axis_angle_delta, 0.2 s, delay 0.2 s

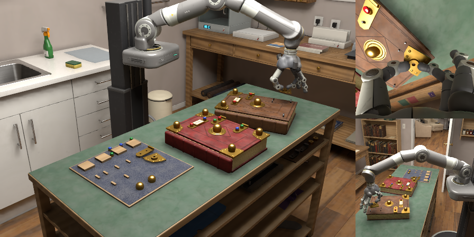R 764 164 1003, -1 -1 -100, 70 71 -1, 16, tips 0 -23 159, 30 95 176, 0 17 161, -30 96 176. Base. Camera 1200 -1557 1616, -48 77 -42, 85 53 0

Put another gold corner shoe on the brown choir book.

position: 3.3 1.4 -3.0; rotation: -0.01 -0.03 -1.00 10.5; gripper: 0.2; thumb: 0.0 1.1 -0.7; index: 0.0 0.1 0.0; middle: 0.0 -1.7 -1.0; ring: 0.0 0.1 0.0
base: 0.0 0.0 0.0
